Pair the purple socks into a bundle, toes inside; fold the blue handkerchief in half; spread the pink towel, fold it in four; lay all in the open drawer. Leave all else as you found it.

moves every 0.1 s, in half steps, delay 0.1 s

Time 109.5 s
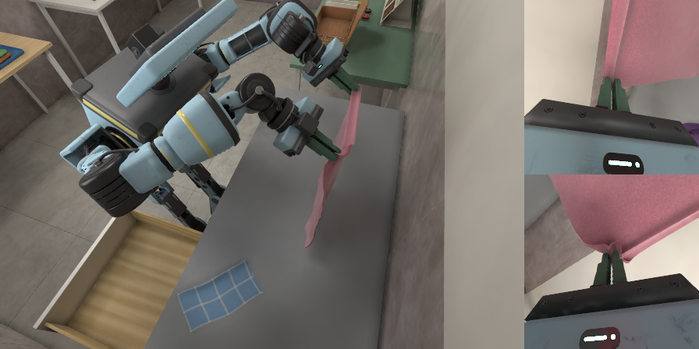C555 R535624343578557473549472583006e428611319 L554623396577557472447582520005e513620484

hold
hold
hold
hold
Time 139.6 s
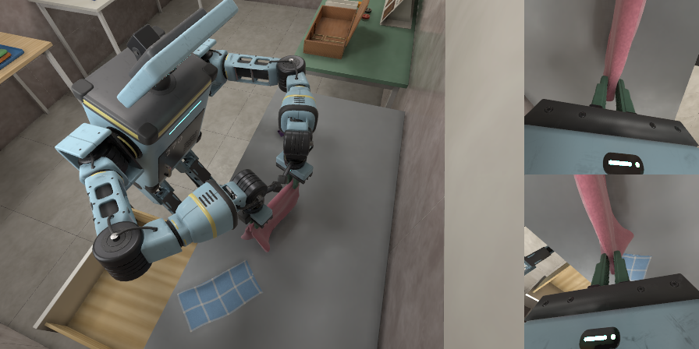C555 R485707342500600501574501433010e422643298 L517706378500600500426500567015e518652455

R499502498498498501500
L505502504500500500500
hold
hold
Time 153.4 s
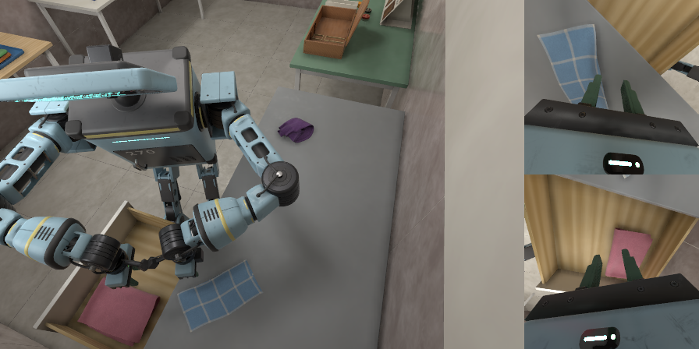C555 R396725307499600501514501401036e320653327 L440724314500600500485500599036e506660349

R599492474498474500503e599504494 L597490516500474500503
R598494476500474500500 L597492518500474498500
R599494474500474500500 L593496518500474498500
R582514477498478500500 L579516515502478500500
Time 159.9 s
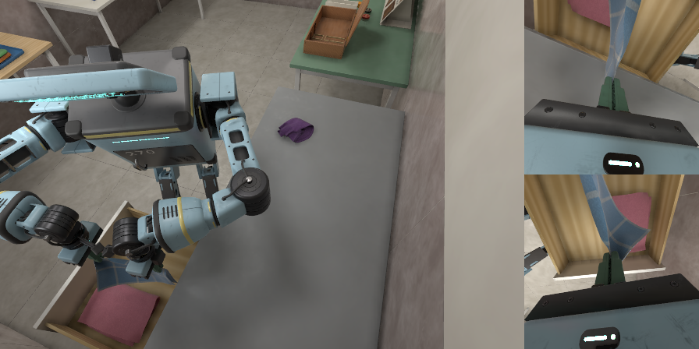C555 R368711317499600494482494402002e294648338 L414710309499600495518505598002e487655340

R486502505 L488502497
hold
hold
hold
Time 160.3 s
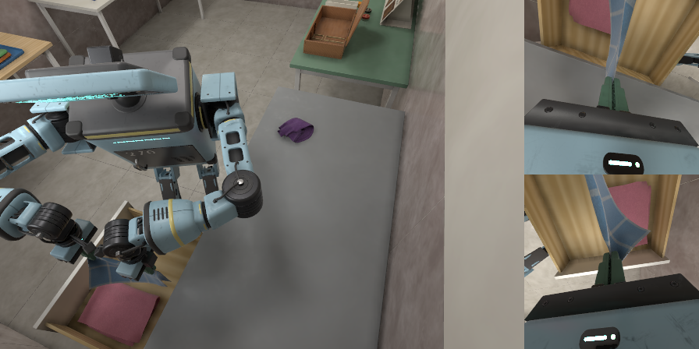C555 R362712319499600494476494403002e288649341 L409711308499600494524506597002e482655339

hold
hold
hold
L500500500
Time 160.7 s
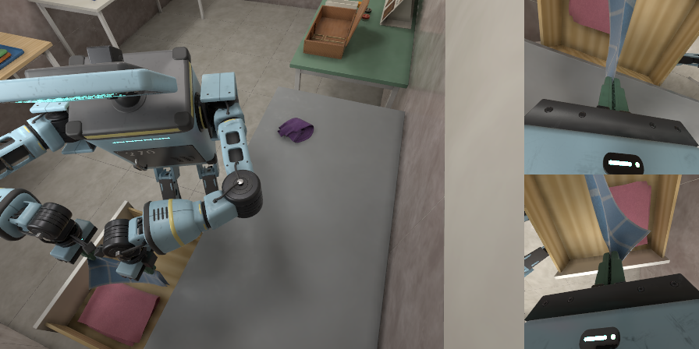C555 R362712319499600494476494403002e288649341 L409711308499600494524506597002e482655339

hold
hold
hold
hold
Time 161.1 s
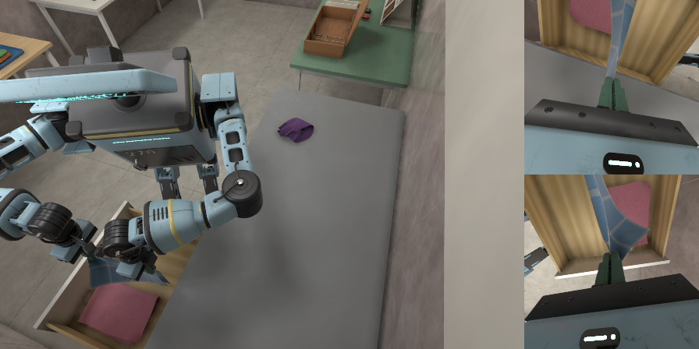C555 R362712319499600494476494403002e288649341 L409711308499600494524506597002e482655339

hold
hold
hold
hold
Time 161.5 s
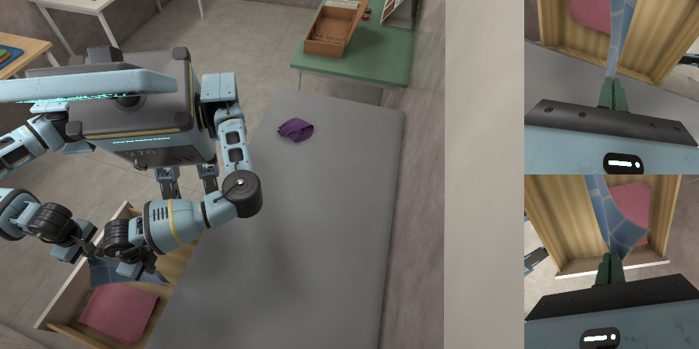C555 R362712319499600494476494403002e288649341 L409711308499600494524506597002e482655339

R498504500 L496504500
R480526500498504502500 L478526494498502502500
R460550499496506502500 L459550489496506502500
R444568497494508501500e461528529 L441568487494508501500
R438578497494508501500e459530533 L433574484492508501500
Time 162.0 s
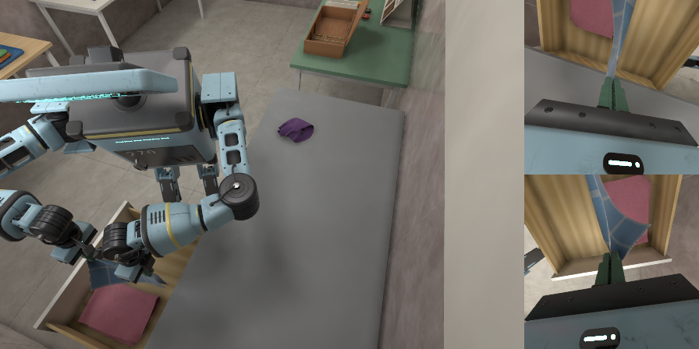C555 R358717319497600492474492404002e285652343 L405716306498600493526507596002e478658338

R436582497494508501500e461534535 L433580484492508503500
R438584497494508501500 L435584483494508503500
R447582484492508501500 L444584473492508503500
R458588474494504503500 L457588466492506501500
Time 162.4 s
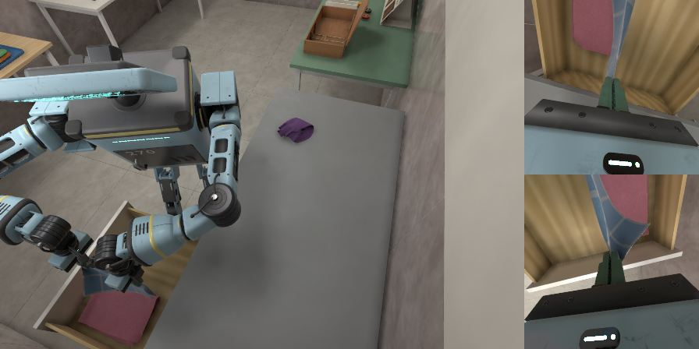C555 R345734318496599488468488406002e277659350 L390733303496599488531512594002e464667337

R474586472494502503500 L475588468494502503500
R490580479494500501500e513530489 L490582479494500503500e473542510
R505560512 L507562513
R518540548498500500500 L518540546
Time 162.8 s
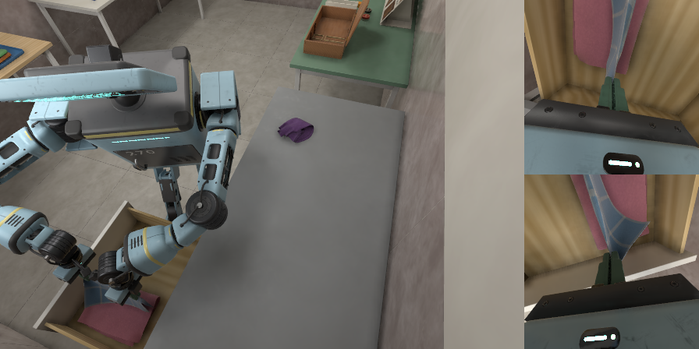C555 R339753313494599484467483407002e278667351 L384752297494599484533517593002e454678339

R526532568 L525532566498500500500
R528536573498500502500 L526536574
R528542575 L528542575500500500500
R528548577498500500500 L530548577498500502500e538522507
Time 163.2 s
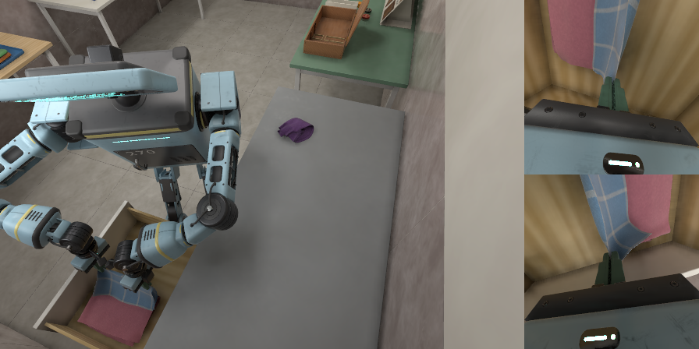C555 R343761326493598483467482407002e279673350 L388760309494598482533519593002e462682340

R528554575498500500500 L528554575
R525558566498500500500e529550494 L522558568498500500500
R518558548498500502500e529544494 L516558550
R510550527498500502515e522536498 L510550527498500500514
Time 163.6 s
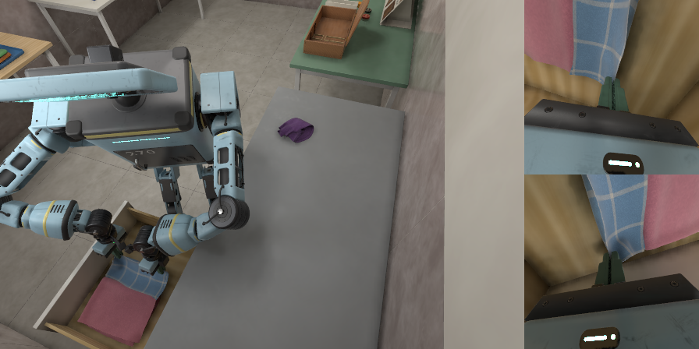C555 R348771340493598481467480408002e284683349 L393770323493598481533520592002e469688342

R505530516e510522501 L507530515
R503510512500500498526 L505510512500500500527
R505494510502500498500 L503494510502500500500
R505486510504500498500 L505486512506500499500
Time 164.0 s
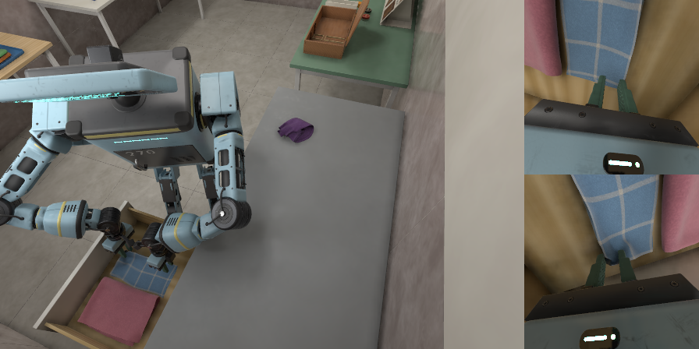C555 R350780346492598480467479408024e287689349 L395778329493598480533521592022e469692344

R505462512512500495500 L505462512514500495500
R505436514521500492500 L503436512521500494500
R500416500519500494500 L498416500519500494500
R493406483514500495500e474434500 L493406483512500495500e498442480
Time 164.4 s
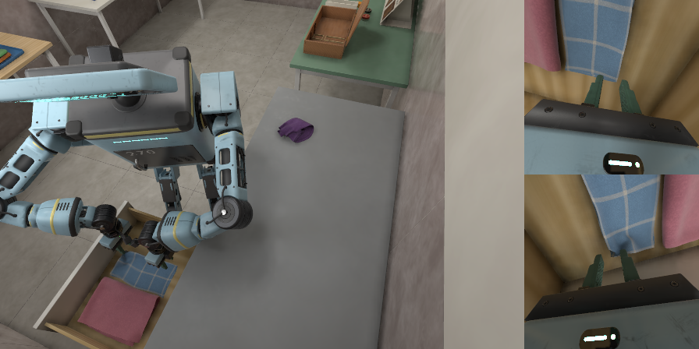C555 R352771349496599489466488407030e284684350 L396770332496599489533512594030e471688342

R490400471e474430504 L489400469508500497500e494438481
R487400465506500499500e475434510 L487400463506500499500e491442485
R485400461e477438512 L485398459504500498500
R485400461504500498500 L487402461504500498500
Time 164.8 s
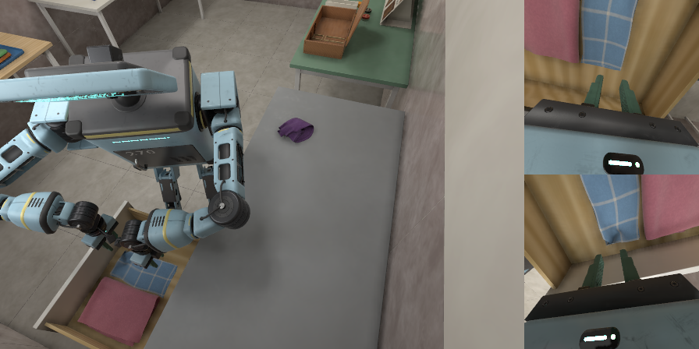C555 R350750343499600496466496406030e278669351 L395749327498600496533504594030e470675339

R485400459504500498500 L497406466504500498500
R488406457504500500506 L510416471504500498508
R491430463504496500500 L542432481502494498500
R496454472502490500507 L571446494502490500511
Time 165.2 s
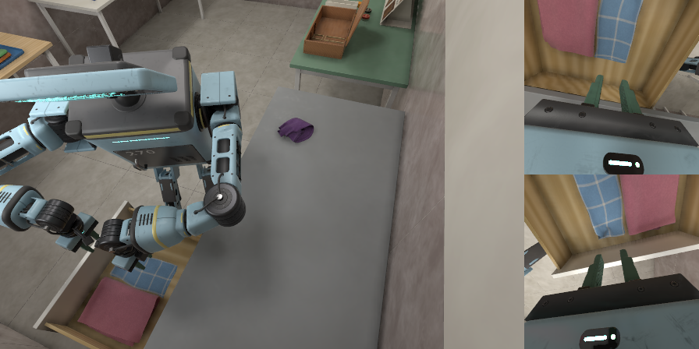C555 R347731335500600498466498406030e273658354 L393731320499600499534501594030e469665337

R498474482500488500500 L594464508500488500500e591474516
R499484486500488500506 L603480517500488500508e600480524
R499488488500488500500 L607490519500488500500e602488533
R499488488500488502506 L609492519502488500508
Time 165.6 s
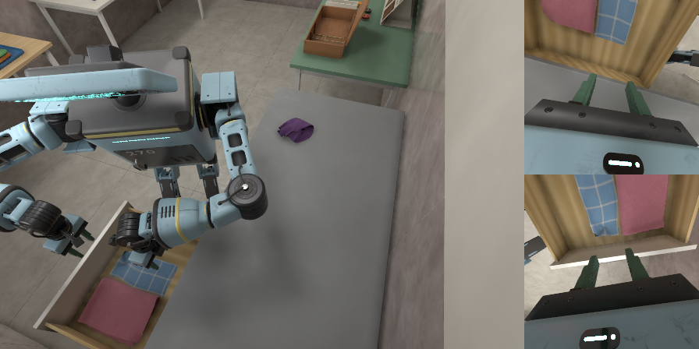C555 R346722330500600500474500403049e273655355 L412720320499600499526501597054e487660340

R499488488500490502500 L607490519502488498500
R501490488500490500506 L607490521500488498508
R499490488500488500500 L607490521500488500500
R499490486500488500506 L607490521502490500508e587490567
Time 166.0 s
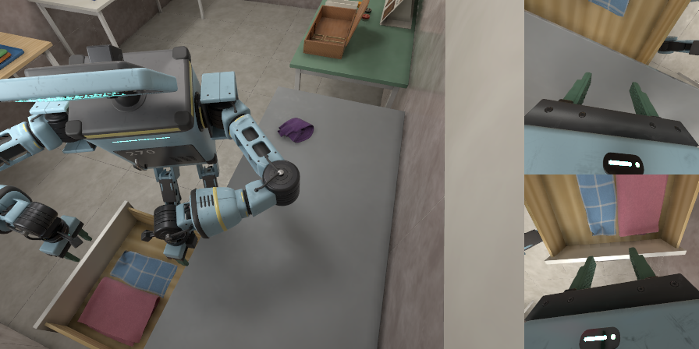C555 R346719327500600500481500402060e274654354 L433718324500600499518501598069e509659351

R499490486500488500500e504490496 L609490519502490498500e584488575
R499490486500488500506 L609490519500488498508e576492581
R499488486500488500500 L607488519500488500500e567494584
R501490488500490500506 L607492521502488500508e561498587
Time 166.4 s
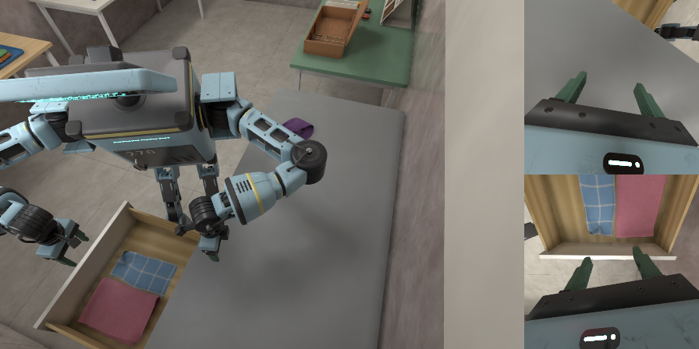C555 R346717324500600500490500400072e275652353 L456716328500600499510501600085e527657367

R501490488500490500500 L609492521500488500500e553500591
R499488486500488500506 L607490521500488500508e545498590
R499490486500488502500 L607490521502488498500
R499490486500488502505 L607490519500488498507
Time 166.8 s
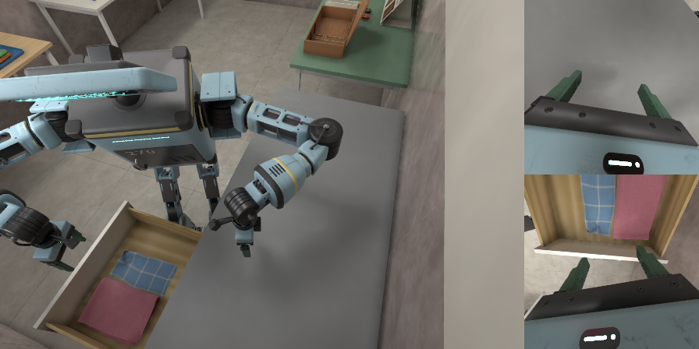C555 R346715321500600500499500400084e275652353 L480714333499600499501501600101e539656387

R499490486500490500500 L603490519500490500500
R499492490500490500500 L593492518500490500500
R501494494 L555494511
L520498504
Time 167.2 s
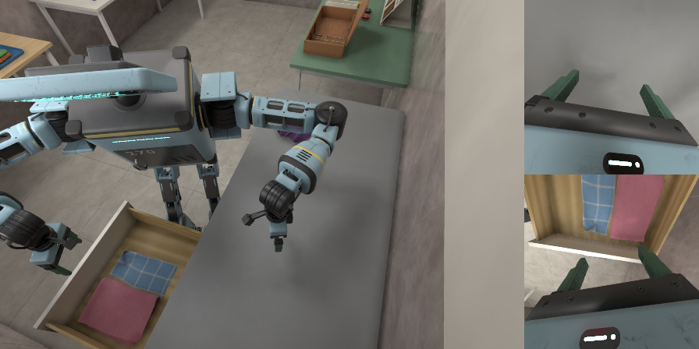C555 R346713318500600500508500400090e276651352 L504712338499600499491501600110e544657404

hold
hold
hold
hold
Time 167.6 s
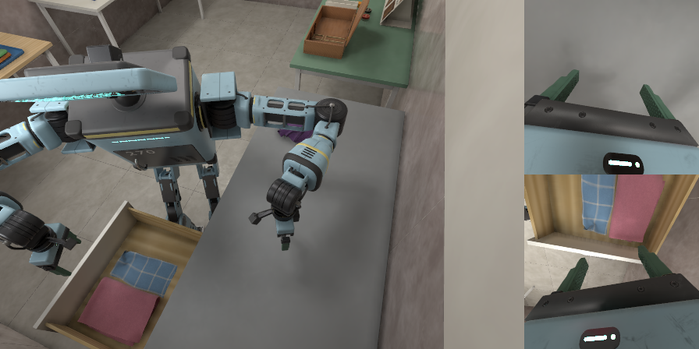C555 R346712318499600500509500400090e276651351 L507712338500600499491501600110e545657406

B500500502
B500500510
B500500522
R500500500 L500500500 B500500534
B500500544
